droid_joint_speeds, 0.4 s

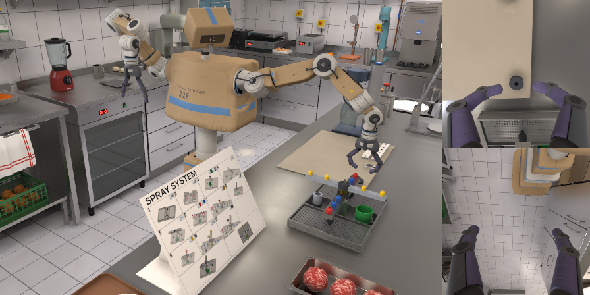R joints 149 27 -110 119 -71 49 92, 288 -191 289, 0 0 -100, 0 100 0, 126, tips 0 -74 146, 0 74 147. L joints 33 120 -104 71 -27 42 -27, -50 754 61, 1 -1 -100, 1 100 -1, 47, tips 0 35 135, 0 -29 130. Torso joints 549. Base. Camera 1450 1062 774, -76 -51 -40, -56 83 1

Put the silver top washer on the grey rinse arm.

[0.00, 0.00, 0.00, 0.00, 0.00, 0.00, 0.00, 0.00, 0.000, 0.000, 0.000, 0.000, 0.000, 0.000, 0.01, -0.04, -0.04, -0.04, 0.01, 0.00, -0.01, 0.65, 0.000, -0.002, -0.002, 0.000, 0.000, 0.000, 0.000, 0.000, 0.000, 0.000]
